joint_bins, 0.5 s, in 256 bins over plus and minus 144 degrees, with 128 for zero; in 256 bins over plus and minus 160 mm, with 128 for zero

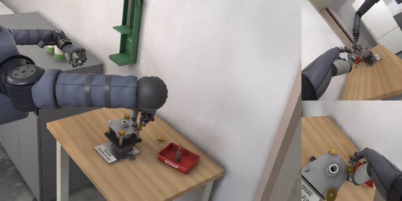R joints 102 47 -127 113 44 -44 78, 537 -178 132, 0 0 -100, 97 25 0, 32, tips 15 24 124, 23 70 125, 7 71 126, -10 40 66, -22 39 60. L joints 40 57 -44 83 142 -72 -88, 501 222 200, 3 -64 -77, -3 77 -64, 0, tips 32 -78 95, 29 -109 121, 6 -40 64, -10 -38 59, -22 -37 55. Torso joints 792. Camera -303 -1082 958, 61 62 -50, 76 -64 12

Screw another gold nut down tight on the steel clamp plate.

122 124 136 128 127 107 148 42 129 132 127 128 126 127 127 125 126 128 128 128 129 128 127 128 128 128 128 128 128 128 0 128 128 128 128 128 128 128 128 128 128 128 128 128 128 128 129
